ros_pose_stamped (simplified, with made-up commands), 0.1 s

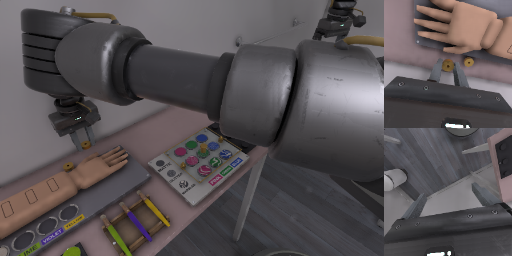R 506 -279 229, 0 0 -100, 0 100 0, 110. L 589 547 62, 1 0 -100, -29 96 0, 27. Base. Camera 20 497 521, 69 -37 -63, -45 -89 2
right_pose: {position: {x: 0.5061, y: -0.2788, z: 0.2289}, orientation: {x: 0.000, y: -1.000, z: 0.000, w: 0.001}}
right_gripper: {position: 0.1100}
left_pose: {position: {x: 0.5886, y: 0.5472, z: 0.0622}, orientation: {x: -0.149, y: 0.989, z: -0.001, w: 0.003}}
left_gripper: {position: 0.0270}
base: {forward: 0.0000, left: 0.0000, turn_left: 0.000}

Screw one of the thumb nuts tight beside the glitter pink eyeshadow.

right_pose: {position: {x: 0.5057, y: -0.2791, z: 0.2291}, orientation: {x: 0.000, y: -1.000, z: 0.000, w: 0.001}}
left_pose: {position: {x: 0.5592, y: 0.5227, z: 0.0944}, orientation: {x: -0.145, y: 0.989, z: -0.001, w: 0.002}}
left_gripper: {position: 0.0189}
base: {forward: 0.0002, left: 0.0000, turn_left: 0.000}
